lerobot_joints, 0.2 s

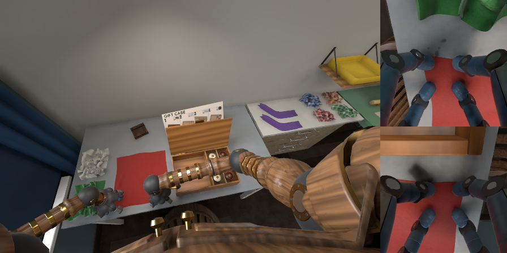R joints 22 32 -114 100 29 -86 -40, 296 123 18, 0 0 -100, -70 71 0, 43, tips 0 -31 178, 32 0 179, 0 31 178, -32 0 178. L joints 97 66 -147 116 35 -60 -87, 301 400 18, 0 0 -100, 71 70 0, 43, tips 0 31 178, 32 0 178, 0 -32 179, -32 0 179. Torso joints 577. Base. Camera 103 -11 1010, 55 -11 -83, -19 -98 0
{"right_j1.pos": 21.6, "right_j2.pos": 32.2, "right_j3.pos": -114.1, "right_j4.pos": 99.6, "right_j5.pos": 29.0, "right_j6.pos": -85.8, "right_j7.pos": -40.5, "right_grip.pos": 22, "right_thumb_x.pos": 0.0, "right_thumb_y.pos": -31.4, "right_thumb_z.pos": 178.3, "right_index_x.pos": 31.5, "right_index_y.pos": -0.3, "right_index_z.pos": 178.7, "right_middle_x.pos": 0.3, "right_middle_y.pos": 31.5, "right_middle_z.pos": 178.2, "right_ring_x.pos": -32.1, "right_ring_y.pos": -0.3, "right_ring_z.pos": 178.4, "left_j1.pos": 96.9, "left_j2.pos": 65.8, "left_j3.pos": -146.7, "left_j4.pos": 115.9, "left_j5.pos": 35.1, "left_j6.pos": -59.5, "left_j7.pos": -87.2, "left_grip.pos": 22, "left_thumb_x.pos": 0.0, "left_thumb_y.pos": 31.0, "left_thumb_z.pos": 178.4, "left_index_x.pos": 32.2, "left_index_y.pos": -0.2, "left_index_z.pos": 178.1, "left_middle_x.pos": -0.4, "left_middle_y.pos": -32.0, "left_middle_z.pos": 178.5, "left_ring_x.pos": -31.9, "left_ring_y.pos": 0.1, "left_ring_z.pos": 178.5, "t1.pos": 577.2, "forward.pos": 0.0, "left.pos": 0.0, "turn_left.pos": 0.0}

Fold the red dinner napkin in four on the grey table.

{"right_j1.pos": 21.3, "right_j2.pos": 32.0, "right_j3.pos": -113.8, "right_j4.pos": 98.9, "right_j5.pos": 29.1, "right_j6.pos": -85.4, "right_j7.pos": -40.7, "right_grip.pos": 19, "right_thumb_x.pos": 0.0, "right_thumb_y.pos": -27.4, "right_thumb_z.pos": 178.3, "right_index_x.pos": 26.5, "right_index_y.pos": -0.3, "right_index_z.pos": 178.7, "right_middle_x.pos": 0.3, "right_middle_y.pos": 27.5, "right_middle_z.pos": 178.2, "right_ring_x.pos": -28.1, "right_ring_y.pos": -0.3, "right_ring_z.pos": 178.4, "left_j1.pos": 96.6, "left_j2.pos": 65.5, "left_j3.pos": -146.7, "left_j4.pos": 115.6, "left_j5.pos": 35.4, "left_j6.pos": -59.5, "left_j7.pos": -87.2, "left_grip.pos": 19, "left_thumb_x.pos": 0.0, "left_thumb_y.pos": 27.0, "left_thumb_z.pos": 178.4, "left_index_x.pos": 29.9, "left_index_y.pos": -0.2, "left_index_z.pos": 178.3, "left_middle_x.pos": -0.4, "left_middle_y.pos": -28.0, "left_middle_z.pos": 178.5, "left_ring_x.pos": -27.9, "left_ring_y.pos": 0.1, "left_ring_z.pos": 178.5, "t1.pos": 576.5, "forward.pos": 0.0, "left.pos": -0.1, "turn_left.pos": 0.0}
